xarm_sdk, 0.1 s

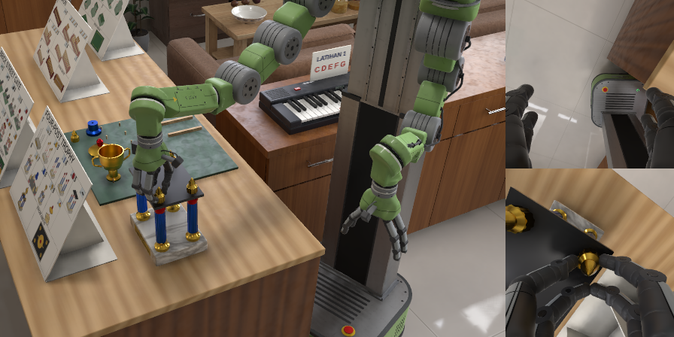R 673 -229 973, 0 0 -100, 98 19 0, 21, tips 18 -19 146, 18 18 146, -18 6 142, -18 -6 142. L 384 252 908, 0 0 -100, 0 -100 0, 126, tips 18 74 147, 18 -74 147, -18 -74 147, -18 74 147. Base. Camera 1532 731 1956, -65 -49 -58, -63 78 4
right.set_servo_cartesian([673.2, -228.6, 973.0, -179.9, -0.1, 100.9])
right.set_gripper_position(141)
right.move_thumb(18.5, -19.3, 146.1)
right.move_index(18.4, 17.7, 145.9)
right.move_middle(-18.4, 6.3, 142.0)
right.move_ring(-18.4, -5.6, 142.1)
left.set_servo_cartesian([383.7, 251.8, 907.9, 180.0, 0.1, 0.0])
left.set_gripper_position(850)
left.move_thumb(18.4, 74.0, 146.6)
left.move_index(18.4, -74.1, 146.5)
left.move_middle(-18.4, -74.1, 146.5)
left.move_ring(-18.4, 74.1, 146.5)
base.move(0.0, 0.0, 0.0)

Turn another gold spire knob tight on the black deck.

right.set_servo_cartesian([665.0, -228.5, 972.9, -179.9, -0.1, 71.5])
right.set_gripper_position(40)
right.move_thumb(18.5, -5.4, 140.8)
right.move_index(18.4, -0.6, 138.7)
right.move_middle(-18.4, 0.3, 139.0)
right.move_ring(-18.4, 0.7, 138.7)
left.set_servo_cartesian([383.5, 251.8, 907.9, 180.0, 0.1, 0.0])
base.move(0.1, 0.0, 0.0)
